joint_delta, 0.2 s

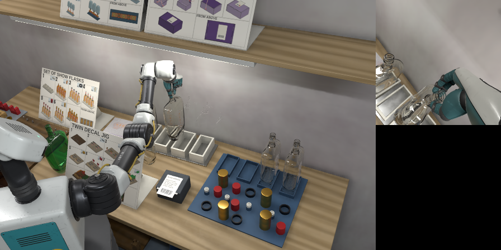R joints 73 23 43 7 -79 0, 669 -489 339, 0 0 -100, 95 -33 0, 16, tips 15 31 124, 24 62 125, 5 62 125, -10 42 56, -22 42 51. Torso joints 384. Base. Camera -726 -355 1328, 76 -11 -65, -20 -98 -8

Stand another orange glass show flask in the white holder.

R532462445462530519485t503526489i498488496m500486494r500500500l500500500 B500500500
